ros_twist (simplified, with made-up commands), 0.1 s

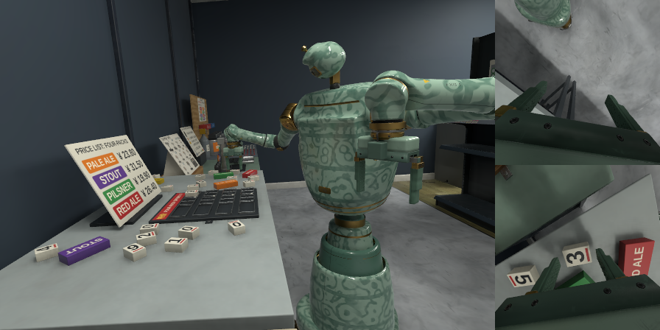R 161 -669 888, 0 -1 -100, -64 77 0, 68. L 401 387 1003, 0 -1 -100, 0 100 -1, 110. Base. Camera 968 714 1188, -54 -83 -18, -83 55 -7

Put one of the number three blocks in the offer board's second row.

right_twist: {linear: {x: 0.003, y: -0.006, z: -0.042}, angular: {x: 0.00, y: 0.00, z: 0.00}}
right_gripper: {position: 0.068}
left_twist: {linear: {x: 0.000, y: 0.000, z: 0.000}, angular: {x: 0.00, y: 0.00, z: 0.00}}
left_gripper: {position: 0.110}
cmd_vel: {linear: {x: 0.000, y: 0.000}, angular: {z: 0.00}}
